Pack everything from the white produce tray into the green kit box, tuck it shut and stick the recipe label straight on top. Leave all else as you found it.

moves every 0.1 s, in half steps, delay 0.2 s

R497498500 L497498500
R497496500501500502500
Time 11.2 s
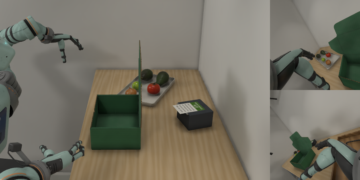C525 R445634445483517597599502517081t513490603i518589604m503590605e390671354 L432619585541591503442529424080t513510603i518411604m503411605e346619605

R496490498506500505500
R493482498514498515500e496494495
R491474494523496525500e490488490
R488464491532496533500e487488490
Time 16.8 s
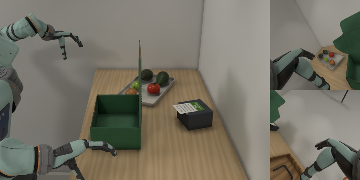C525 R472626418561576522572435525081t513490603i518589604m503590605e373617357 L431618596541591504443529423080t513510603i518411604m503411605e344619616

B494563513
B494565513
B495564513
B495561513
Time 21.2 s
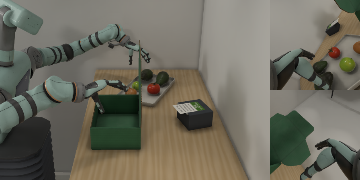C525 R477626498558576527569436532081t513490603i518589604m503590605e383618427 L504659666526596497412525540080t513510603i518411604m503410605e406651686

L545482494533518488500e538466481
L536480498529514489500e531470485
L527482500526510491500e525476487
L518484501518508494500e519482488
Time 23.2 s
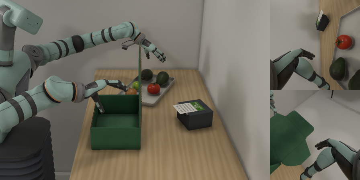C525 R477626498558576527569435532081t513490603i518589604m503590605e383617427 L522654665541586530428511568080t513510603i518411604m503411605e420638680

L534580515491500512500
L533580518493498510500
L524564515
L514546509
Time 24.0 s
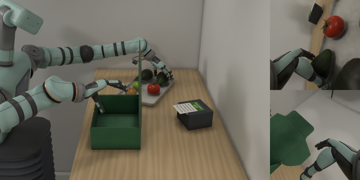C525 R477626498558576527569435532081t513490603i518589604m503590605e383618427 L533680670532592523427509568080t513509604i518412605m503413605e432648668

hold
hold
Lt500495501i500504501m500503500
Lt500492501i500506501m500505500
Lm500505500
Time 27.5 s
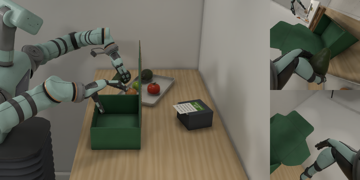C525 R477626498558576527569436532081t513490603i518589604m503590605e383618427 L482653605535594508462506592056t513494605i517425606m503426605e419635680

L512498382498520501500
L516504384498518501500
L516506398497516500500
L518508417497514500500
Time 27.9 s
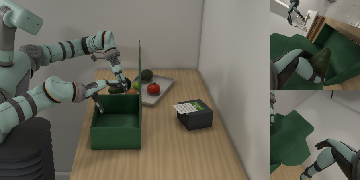C525 R477626498558576527569436532081t513490603i518589604m503590605e384618427 L483651579533594503476505597056t513494605i517425606m503426605e437636663

L513506443497510500500
L508502467497506500500
L503500488
L499498498
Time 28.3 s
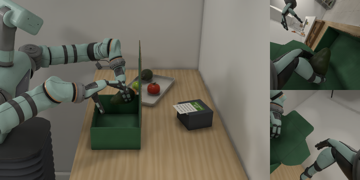C525 R477626498558576527569435532081t513490603i518589604m503590605e384618427 L487654560532595499486506599056t513494605i517425606m503426605e446638647

hold
hold
hold
hold
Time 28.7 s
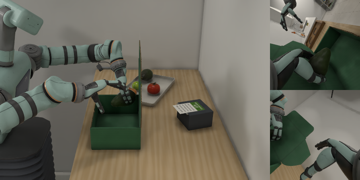C525 R477626498558576527569435532081t513490603i518589604m503590605e383618427 L487654558532595498487507599056t513494605i517425606m503426605e447638645

L498496504
L499496506
hold
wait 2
L498506501
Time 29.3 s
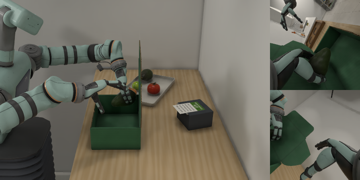C525 R477626498558576527569435532081t513490603i518589604m503590605e383618427 L488654558533595498487507599056t513494605i517425606m503426605e447638646

L498520501
L498544501
L498566501e493554500
L500576503
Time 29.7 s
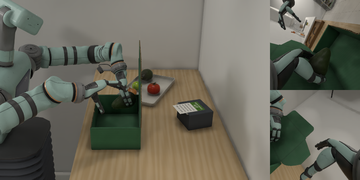C525 R477626498558576527569435532081t513490603i518589604m503590605e383618427 L488658558533595498487507599056t513494605i517425606m503426605e447640646

L500578503502500499500
L498562501
L497542500
L498528501
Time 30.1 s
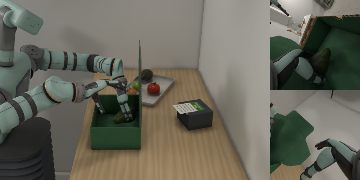C525 R477626498558576527569435532081t513490603i518589604m503590605e383618427 L488675558533595499487506599056t513494605i517425606m503426605e445652646

L498518501
L497508502
hold
hold
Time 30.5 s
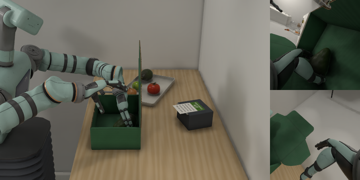C525 R477626498558576527569435532081t513490603i518589604m503590605e383618427 L489682558533594499487506599056t513494605i517425606m503426605e443657646

Lt501491500i500505501m500504500
Lt500497500i500502500m500501500
Lt500501500i500499500m500499500
Lt500501500i500499500m500499500
Lt500502500i500498500m500498500
Lt500502500i500498500m500498500
Lt500506500i500495500m500493500
Lt500513499i500490499m500489500
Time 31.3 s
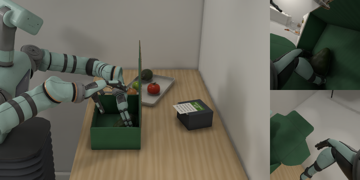C525 R477626498558576527569435532081t513490603i518589604m503590605e383618427 L488682558533594499487506599060t513496605i518422606m503424605e443657646

Lt500510499i500493499m500491500
hold
L498496501
L498486501
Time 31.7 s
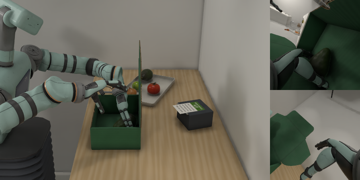C525 R477626498558576527569435532081t513490603i518589604m503590605e383618427 L488682558533594499487506599080t513508604i518413605m503414605e443657646

L498470501
L498446501
L498426507500498500500
L494414529500492500500
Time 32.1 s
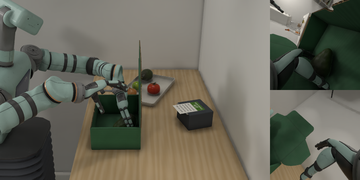C525 R477626498558576527569435532081t513490603i518589604m503590605e383618427 L489679558533594499487506599080t513509604i518413605m503413605e444655646

L490414557500488500500
L487438587500482500500
L484466609501476502500
L483482618500474503500
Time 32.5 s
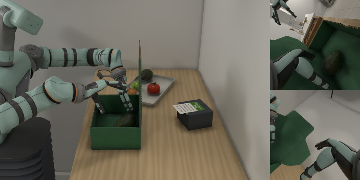C525 R477626498558576528569435532081t513490603i518589604m503590605e384618427 L488662564533594501482506598080t513509604i518413605m503413605e444644651

L483490618501472502500e435488581
L484496616501472502500
L484500616502472503500
L491504616502472503500
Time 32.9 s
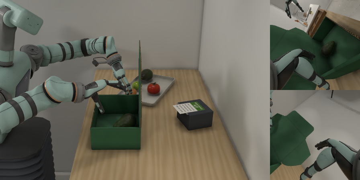C525 R477626498558576527569435532081t513490603i518589604m503590605e383618427 L484657589532594507463506593080t513509604i518413605m503413605e432638670

L503506618501472502500
L517508617501472502500
L527508614504472502500
L537506610503472500500
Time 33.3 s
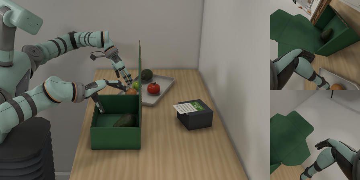C525 R477626498558576528569435532081t513490603i518589604m503590605e383618427 L483658614529595513445505583080t513509604i518413605m503413605e414633684

L542506606503472500500
L544506607503472500500
L549506606503472500500
L550508605503472500500
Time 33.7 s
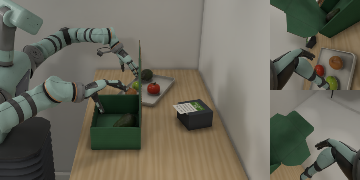C525 R477626498558576527569435532081t513490603i518589604m503590605e383618427 L491660639524595520429504570080t513509604i518413605m503413605e405630688

L550508600503474500500
L546506588502476499500
L538504571502480499500
L527504550504486499500
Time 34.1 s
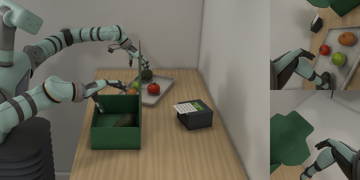C525 R477626498558576527569435532081t513490603i518589604m503590605e383618427 L502662662518595525416502554080t513509604i518413605m503413605e406632687

L516500528504492499500
L506498511502496499500
hold
hold
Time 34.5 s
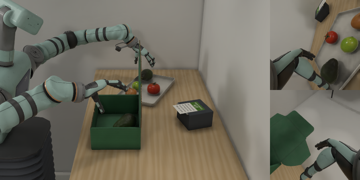C525 R477626498558576527569435532081t513490603i518589604m503590605e383618427 L508663674515595528410502544080t513509604i518413605m503413605e410634686

hold
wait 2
L499496498
hold
L498496497
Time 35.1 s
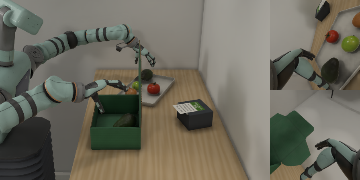C525 R477626498558576527569435532081t513490603i518589604m503590605e383618427 L509663674516595528410502544080t513509604i518413605m503413605e411635685

hold
hold
hold
L501508504
L504524509
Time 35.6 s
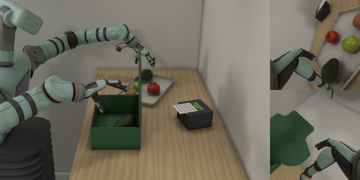C525 R477626498558576527569435532081t513490603i518589604m503590605e383618427 L509663674516595528410502544080t513509604i518413605m503413605e411635685

L508546514500498497500
L512560519
L510556517
L508544514
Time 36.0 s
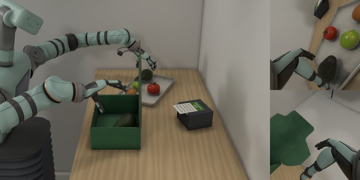C525 R477626498558576527569435532081t513490603i518589604m503590605e383618427 L510671677516595528410503543080t513509604i518413605m503413605e411637685

L504532509
L500522507
hold
L497500500
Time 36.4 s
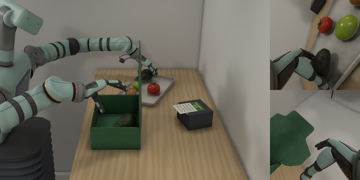C525 R477626498558576527569435532081t513490603i518589604m503590605e383618427 L512681680516595528410503543080t513509604i518413605m503413605e412643684

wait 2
Lt500495501i500505501m500502500
Lt500493501i500507501m500505500
Li500506500
Lt500496500i500504500m500505500
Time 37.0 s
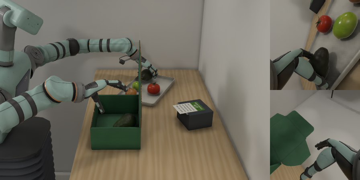C525 R477626498558576527569435532081t513490603i518589604m503590605e383618427 L512682680516594528410503543078t513506605i518416605m503414605e412644684

Lt500497500i500504500m500505500
Lt500497500i500504500m500505500
Lt500497500i500504500m500505500
Lt500497500i500504500m500505500
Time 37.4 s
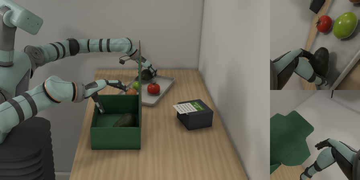C525 R477626498558576527569435532081t513490603i518589604m503590605e383618427 L512682680516594528410503543066t513500605i517422606m503420605e412644684

Lt499502500i500499500m500505500
Lm500505500
Lt500498500i500501500m500500499
Lt500491500i500505500m500501499
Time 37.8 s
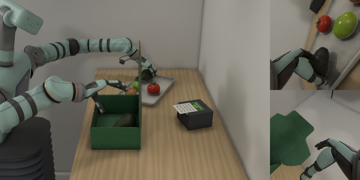C525 R477626498558576527569435532081t513490603i518589604m503590605e383618427 L512682680516594528410503543063t513501605i518424605m503426605e412644684

Lt500486500i500509500m500503499
Lt500486500i500509500m500506500
L499494498t500486500i500510500m500507500
L499482498i500510500m500507500
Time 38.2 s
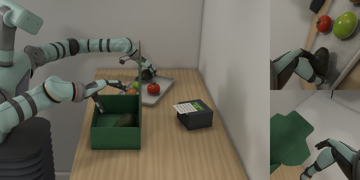C525 R477626498558576527569435532081t513490603i518589604m503590605e383618427 L512682680516594528410503543059t513498605i518425605m503426605e412644684

L498468497
L490444487500502500500
L484426472500504500500
L469430441499508498500
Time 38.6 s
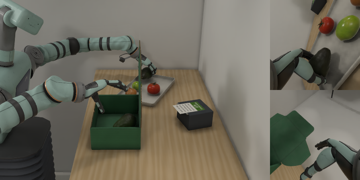C525 R477626498558576527569436532081t513490603i518589604m503590605e383618427 L512678679516595528410503543056t513497605i518427606m503428605e412642684

L454450412497512500500
L450466395497516500500
L447474392497516500500
L446478391494516499500
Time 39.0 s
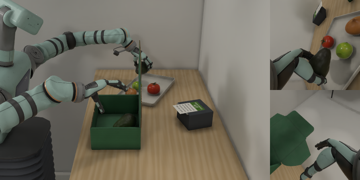C525 R477626498558576527569435532081t513490603i518589604m503590605e383618427 L505666664519594527413504550056t513497605i518428606m503428605e409636686

L446478391494518499500
L448478389496518501500
L450478390496518501500
L454476387494518499500
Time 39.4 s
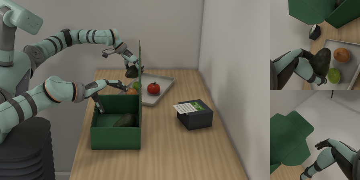C525 R477626498558576527569435532081t513490603i518589604m503590605e383618427 L494661641523595522420506560056t513497605i518428606m503429605e406632687

L455474386494518499500
L460474385496518501500t501486500i499508500
L467472385497518500500
L476470383496518498500
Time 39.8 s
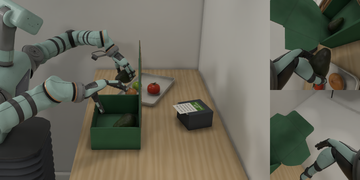C525 R477626498558576527569435532081t513490603i518589604m503590605e383618427 L485657616527595516429508570056t513497605i518428606m503429605e413632684

L482470382494518499500
L485478382494518499500
L485488382496518498500
L485494382496516498500
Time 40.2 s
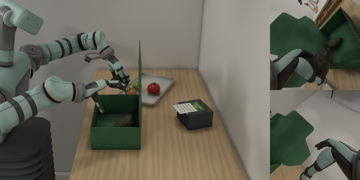C525 R477626498558576527569436532081t513490603i518589604m503590605e383618427 L480651590529595511439510578056t513497605i518428606m503429605e429633672

L485500382496516498500
L485504382496518498500
L484506385496518498500
L485508396496516498500
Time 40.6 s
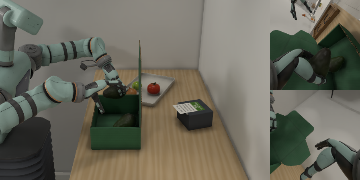C525 R477626498558576527569436532081t513490603i518589604m503590605e383618427 L478652563531595505449512585056t513497605i518428606m503429605e443633654

L488506414496512498500e521524427
L491504442496508498500e512522449
L493502468496506498500
L496498488
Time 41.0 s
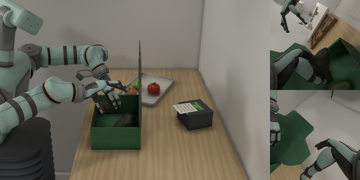C525 R477626498558576527569435532081t513490603i518589604m503590605e383618427 L475654541532595501458513590056t513497605i518428606m503429605e451635634

L499496498
hold
hold
hold
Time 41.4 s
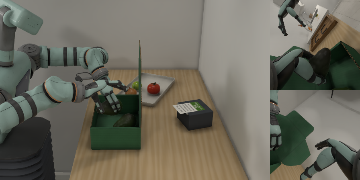C525 R477626498558576527569435532081t513490603i518589604m503590605e383618427 L475654538532595499460515590056t513497605i518428606m503429605e451637631

hold
L496496505
hold
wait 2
L497506502
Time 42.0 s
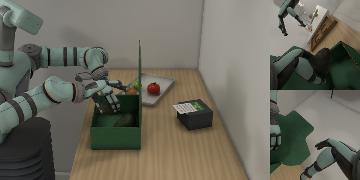C525 R477626498558576527569435532081t513490603i518589604m503590605e383618427 L475654538532595499460515591056t513497605i518428606m503429605e451637631

L497522502
L497544502
L497566502
L497578502
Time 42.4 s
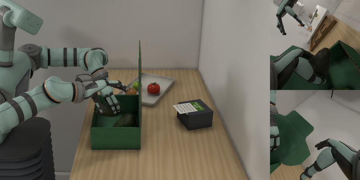C525 R477626498558576527569435532081t513490603i518589604m503590605e383618427 L475657538533595499460515590056t513497605i518428606m503429605e451639631

L497578502
L495562504
L495544504
L497528502
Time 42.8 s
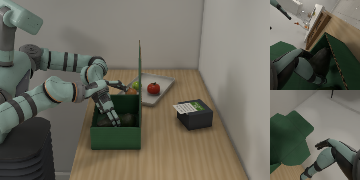C525 R477626498558576527569435532081t513490603i518589604m503590605e383618427 L475674538532595499460515590056t513497605i518428606m503429605e449651632

L498518501
L498506501
hold
L497496502
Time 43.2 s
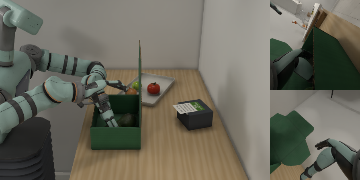C525 R477626498558576527569435532081t513490603i518589604m503590605e383618427 L475682539533595498460515590056t513497605i518428606m503429605e448656633

hold
Lt500490500i499506500m501503500
Lt500497500i500502500m500501500
Lt500501500i500499500m500499500
Lt500501500i500499500m500499500
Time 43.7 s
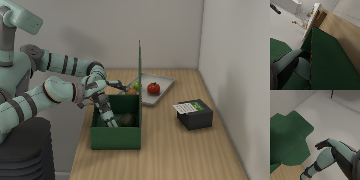C525 R477626498558576527569435532081t513490603i518589604m503590605e383618427 L474682539532595499460515590056t513497605i517427606m503428605e447657633

Lt500502500i500498500m500498500
Lt500502500i500498500m500498500
L498498501t500505500i500494500m500493500
Lt500510499i500489500m500487500
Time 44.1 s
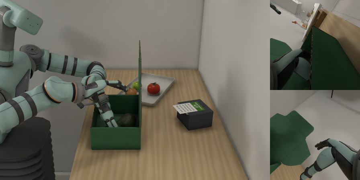C525 R477626498558576527569435532081t513490603i518589604m503590605e383618427 L474682539532595498460515590061t513500605i518425606m503426605e447657633

Li500490499
Lt500504499
hold
Lt500499500
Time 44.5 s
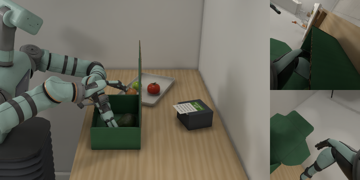C525 R477626498558576527569435532081t513490603i518589604m503590605e383618427 L474682538532595499460515590080t513509604i518414605m503414605e447657633

L497494502
L497484502
L500468503
L498442504
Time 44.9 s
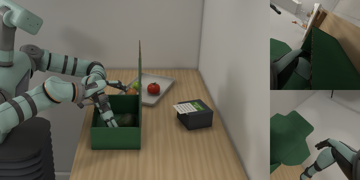C525 R477626498558576527569435532081t513490603i518589604m503590605e383618427 L474682539532595498460515590080t513508604i518413605m503413605e448657633

L497418510
L499412538498496501500
L501420572497490500500
L501448602497488500500
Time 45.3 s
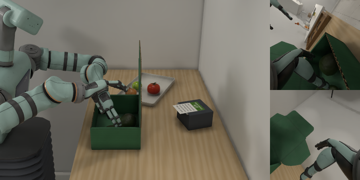C525 R477626498558576527569435532081t513490603i518589604m503590605e383618427 L474668540532595498460515590080t513508604i518413605m503413605e449649633

L501474619498486501500
L501486626498484501500
L501488626498484501500e436496602
L503490625498484501500
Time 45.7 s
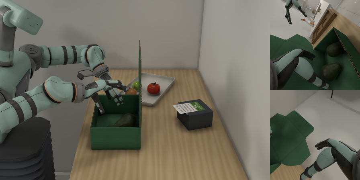C525 R477626498558576528569435532081t513490603i518589604m503590605e383618427 L475659563533594499451517586080t513508604i518413605m503413605e444641651

L505492624498484501500
L507496624500484500500
L513500625500484500500
L521506622498484501500
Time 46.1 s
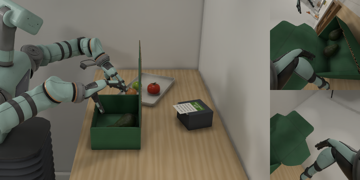C525 R477626498558576528569435532081t513490603i518589604m503590605e383618427 L476657590533595501442519579080t513508604i518413605m503413605e428639673

L530510617497484500500
L550514607499484498500
L569518596500484500500
L586520583498482501500
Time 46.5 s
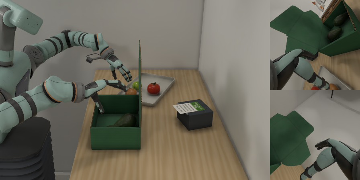C525 R477626498559576527569435532081t513490603i518589604m503590605e383618427 L482659616533595503433521571080t513508604i518413605m503413605e408633687

L596520568497482500500
L589516553499486498500
L577514540502488499500
L556506525500490497500
